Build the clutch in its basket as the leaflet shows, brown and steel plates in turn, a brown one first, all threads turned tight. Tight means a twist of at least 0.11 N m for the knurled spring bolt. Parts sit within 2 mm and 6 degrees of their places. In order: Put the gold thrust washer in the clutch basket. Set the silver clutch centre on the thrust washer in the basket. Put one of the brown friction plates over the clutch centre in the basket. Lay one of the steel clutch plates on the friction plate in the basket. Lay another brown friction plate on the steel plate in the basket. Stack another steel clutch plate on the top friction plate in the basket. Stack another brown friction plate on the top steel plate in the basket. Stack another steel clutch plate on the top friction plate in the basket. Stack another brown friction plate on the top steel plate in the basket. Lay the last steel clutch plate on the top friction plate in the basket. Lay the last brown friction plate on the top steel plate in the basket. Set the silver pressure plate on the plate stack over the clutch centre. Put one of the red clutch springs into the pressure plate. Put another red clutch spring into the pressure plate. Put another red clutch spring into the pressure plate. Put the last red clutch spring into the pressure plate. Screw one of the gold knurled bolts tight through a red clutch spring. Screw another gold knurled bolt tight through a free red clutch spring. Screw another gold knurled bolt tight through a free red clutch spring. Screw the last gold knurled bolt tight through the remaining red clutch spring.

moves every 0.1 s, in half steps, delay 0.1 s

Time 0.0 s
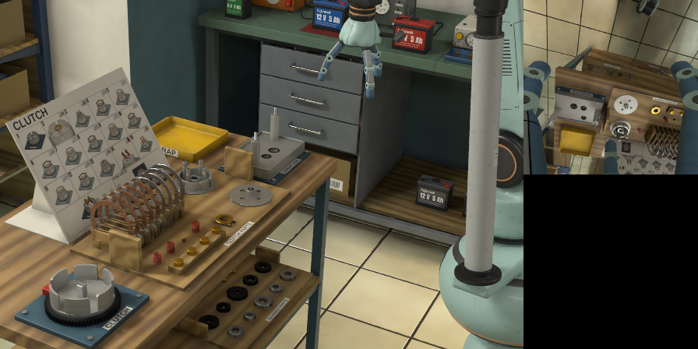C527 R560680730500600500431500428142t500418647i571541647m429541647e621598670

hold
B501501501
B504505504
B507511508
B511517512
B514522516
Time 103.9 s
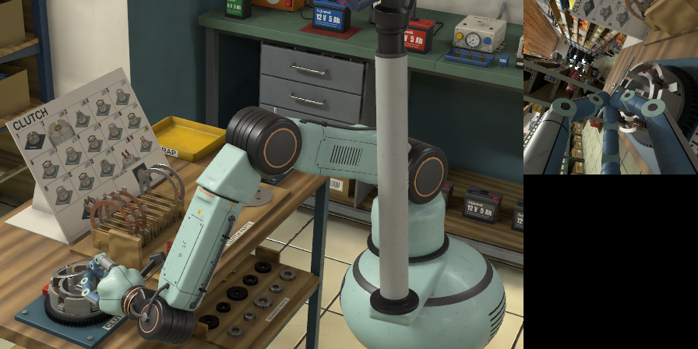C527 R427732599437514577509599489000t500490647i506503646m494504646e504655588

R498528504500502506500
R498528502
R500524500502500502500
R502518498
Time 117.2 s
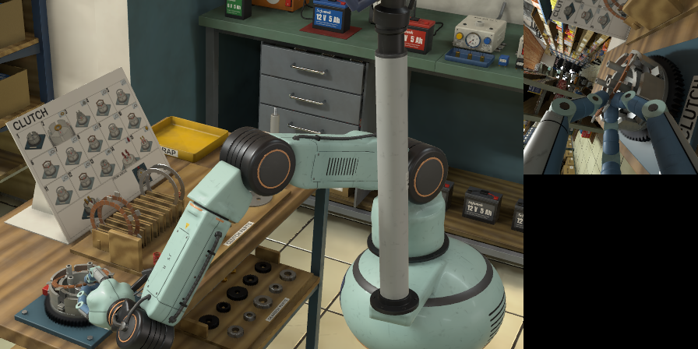C527 R425739598448521583510598482002t500489647i507504646m494504646e502663586

Rt500496500i504502500m496502500
R500500500
Rt500499500i502501500m498501500
hold
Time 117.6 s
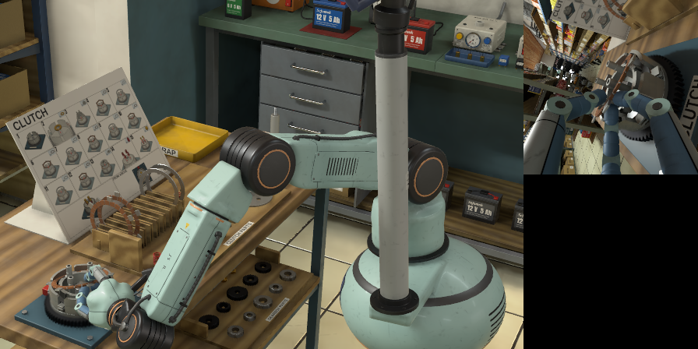C527 R425739598448521583510598482010t500485647i510507646m490507646e502663586

hold
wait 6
R509498489t500498499i503501500m497501500
R516496477
R519490483494502502500m497501500
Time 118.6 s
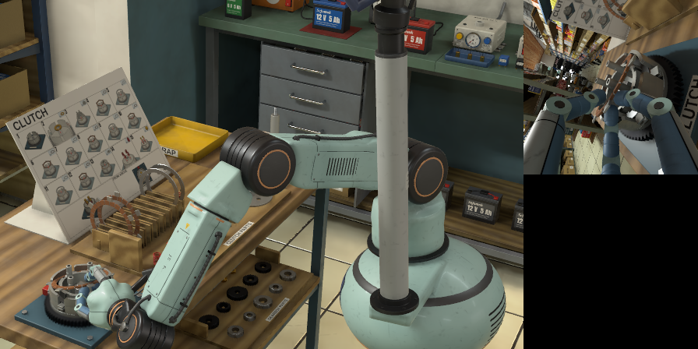C527 R426739596448521583510598482013t500484647i512507646m488507646e503663584

R518482505488506503500
R516466533478510504500
R516458559472514506500
R519458581470514506500
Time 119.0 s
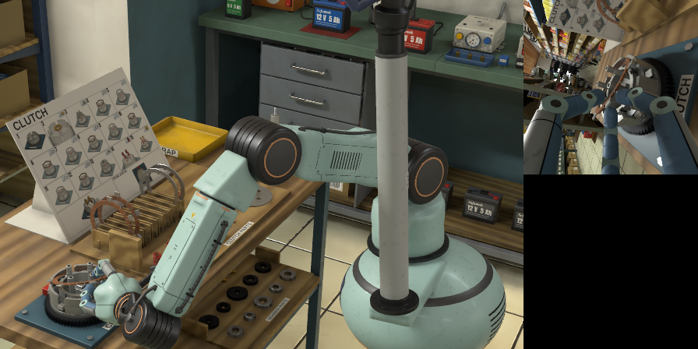C527 R430734599451529582506595470017t500483646i513508646m486508646e505650590

R522462596470514504500
R525464608472514504500i501501501m503494499
R526464620476514506500m509480497
R530462626476514506500m519466495
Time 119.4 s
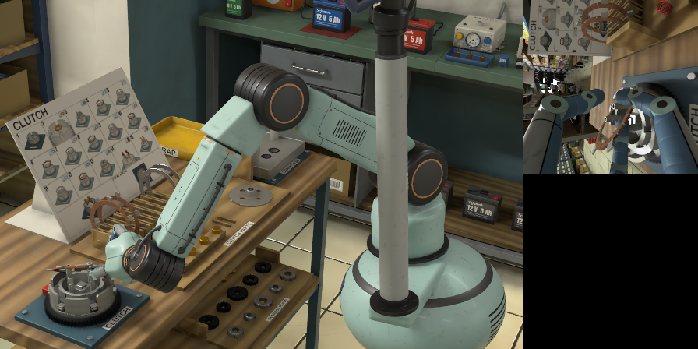C527 R435728616456546577501586450042t500483646i514508646m471545648e510632604

R526452642473520510500m528453495
R505498514496502502500t500486501i512507500m526450494 B500500500
Rt500486500m528446491
Rm528447487
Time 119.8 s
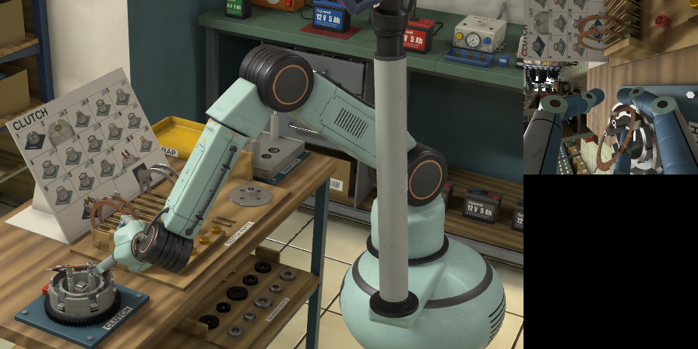C527 R436730618455548575507586449052t500476647i519511647m463542647e510632604

Rm529449485
Rt500499500m530448483
Rm531446481
R509484521m531445480
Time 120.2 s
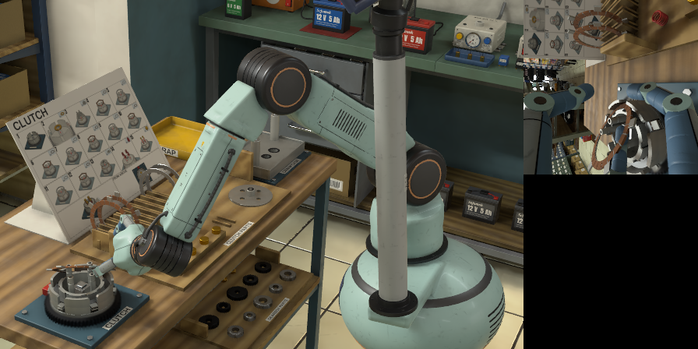C527 R436730618456548576506586449059t500469646i526515647m466538646e510632604

R509484519m530444480
R509484519m529443479
R507486519m528443479
R507486517m527442479
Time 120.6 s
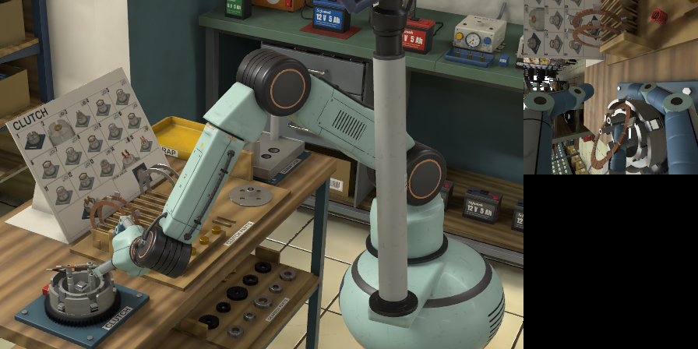C527 R436731617456548576506586449057t500469646i526515647m467535646e509633604

R507486517
hold
R507486517
R507486517m526446478
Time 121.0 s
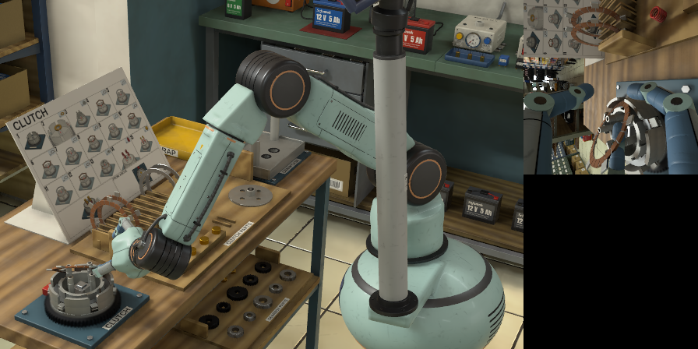C527 R436732617455548575506586449054t500469646i526515647m469531647e509633603

Rt500501500m514455487
R507488517t500503500i495497499m505478497
R507492511t500506498i491495497m506482497
R504498504t500508497i488493495m511482496
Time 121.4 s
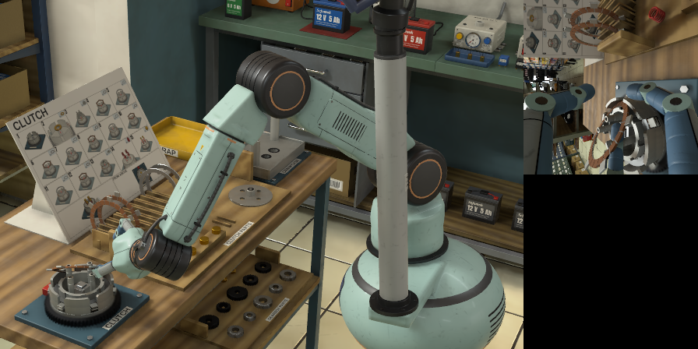C527 R436732617456548576505586449052t500472646i522513646m464532647e509634603

R500504498
R502508494t500503499i496497498m513482497
R503510492i499499500
R503508490m512487497
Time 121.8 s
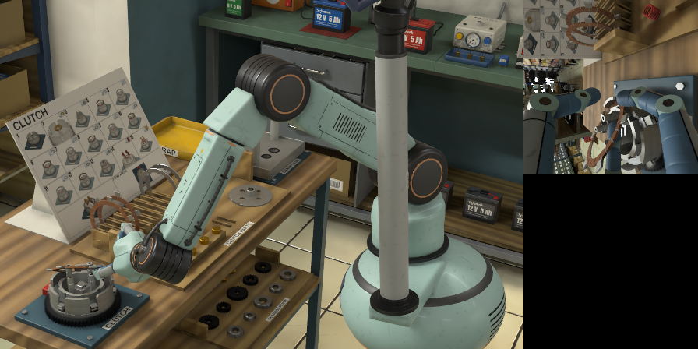C527 R436734615456548576503585447037t500478644i514508642m466523647e508636602

R505508488t500492503i512507504m503495500
R507508484m510493500
R505506480500500500500m512494499
R503504480m515494497
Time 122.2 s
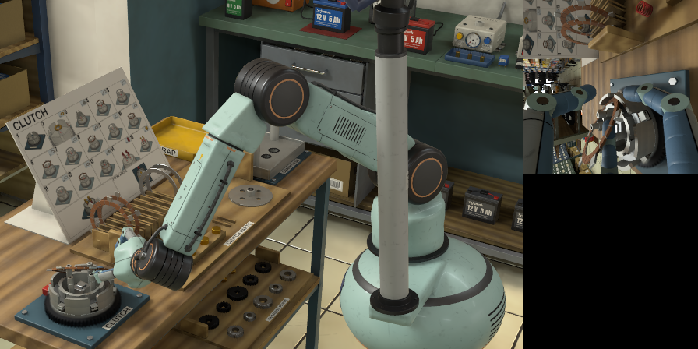C527 R437736613456549576502585447046t500471646i525514646m470516648e508637600

R503502484m508497498
R501502490m501500499
Rm500501500
hold
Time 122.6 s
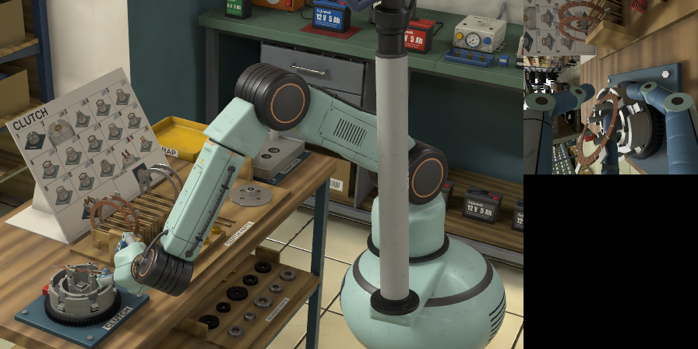C527 R438736610456549576502585447043t500470647i526515646m475514646e508638598

Rm500501500
Rm500501500
Rm500501500
Ri499500500
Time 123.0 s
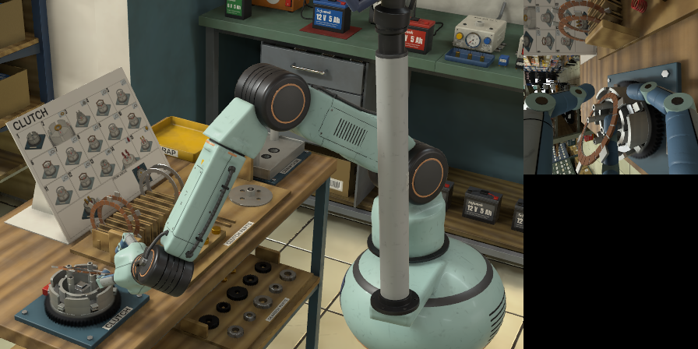C527 R438736610456549576502585447044t500470647i526515646m474515647e508638598

R498502498
R496504494502498500500
R495504490504494500500
R493506485506492500500t500502500i499499500
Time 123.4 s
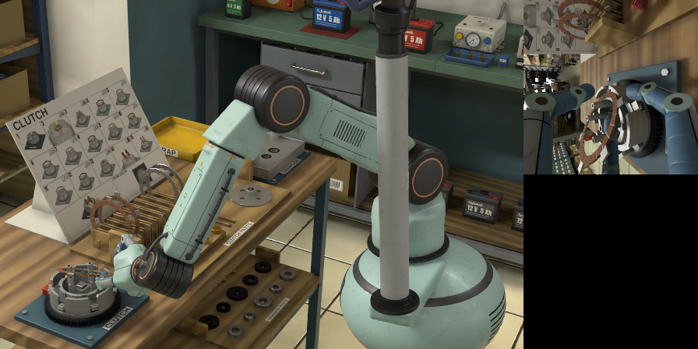C527 R437737609455547575503586448043t500470647i525515646m474515647e508639597

R493504485508490501500t500505500i497498500
R493502485510488501500t500505500i497498500
R493502485514486501500t500505500i497498500
R493502485514484501500t500501500i499500500m501499500
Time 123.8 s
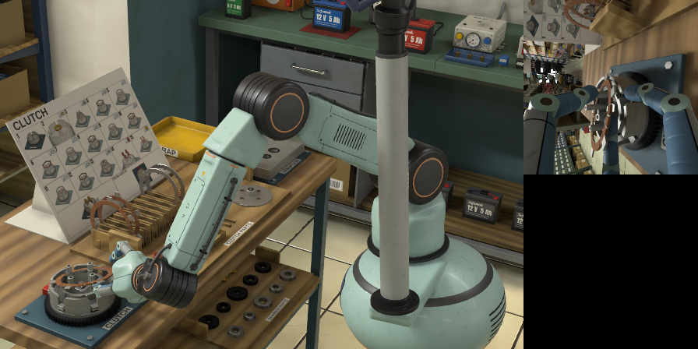C527 R435737606448541575507589456037t500475647i522513646m474515647e507642595

R493502483514482503500t500504498i495497498m507496498
R493500485514482503500t500503500i496498500m506496500
R491500485516484501500t500504501i496497501m510494501
R491500485514484501500t500503501i498499501m504497501
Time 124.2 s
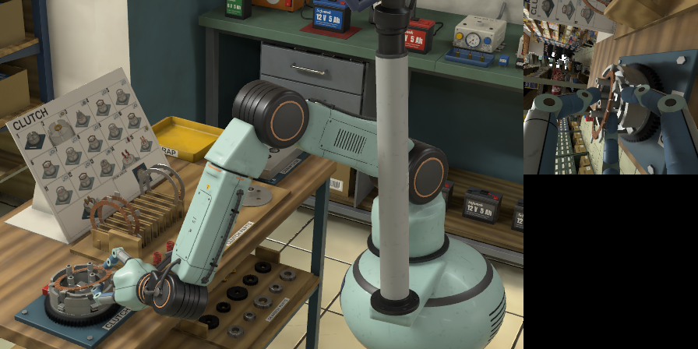C527 R433737602438533571511594467027t500479646i519511646m481512647e507644592

R491502485514484501500t500504500i497498501m504497500
R491500487514482501500t500502499i498499499m503498498
R489500487514482501500t500505498i494497497m507496497
R489500487514484503500t500501500i499499500m501499500
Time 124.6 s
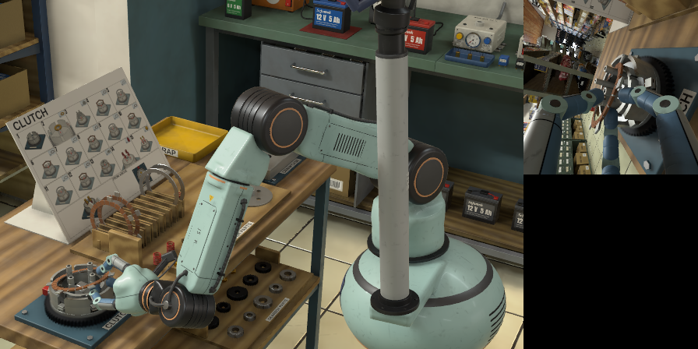C527 R431737599429526566515596478017t500483646i515509646m486508646e507646591

R491500489514486503500t500502499i496498499m503498499
R493500489512486501500t500505498i493496497m506496497
R496500494508490501500t500499500i501500500m499500500
R498500498t500501500i499499499m502499499
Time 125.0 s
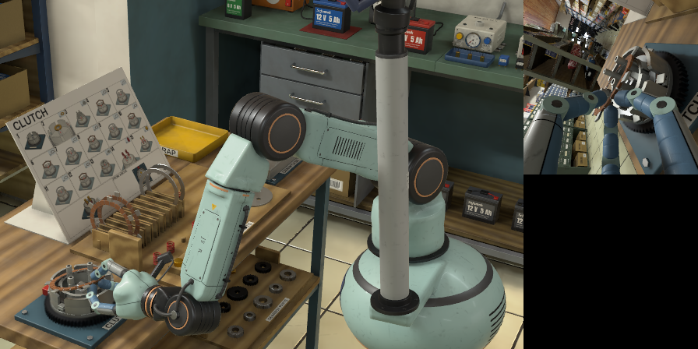C527 R429737597423519561515598488008t500487644i510506644m490506644e506648590

Rt500497502i504502503m495503503
Rm497502502
hold
hold
R498500502
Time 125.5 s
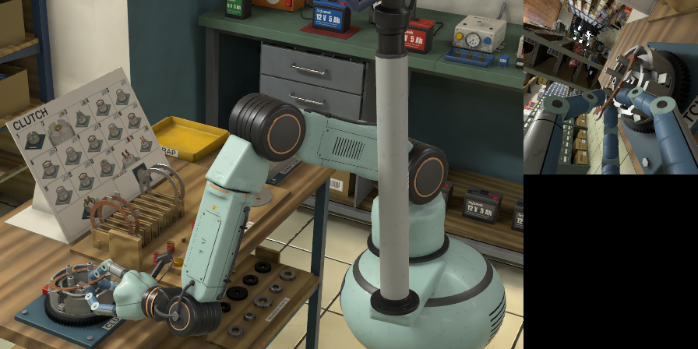C527 R429737597423519561515598488016t500484646i514508647m486508646e506648590

hold
R498500502
R498500502
R498500502
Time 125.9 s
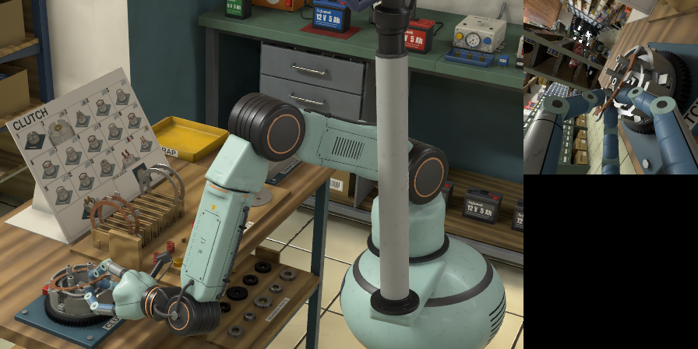C527 R428737597423519561515598488016t500484646i514508647m486508646e506649590

Rt500504500i495497500m504498500
hold
Rt500505500i495497500m504497500
Rt500505500i495497499m504497500
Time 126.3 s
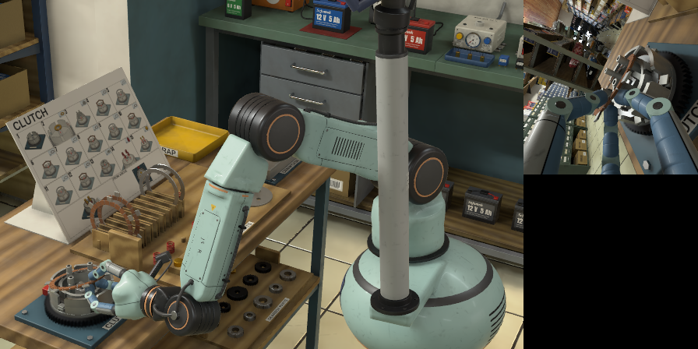C527 R428737598423519561515598488008t500488647i510506647m490506647e506649590

Rt500501500i495497499m504497500
Rt500499500i495496500m501500500
Rt500503499i498498499m502499499
Rt500507497i495496496m506496496
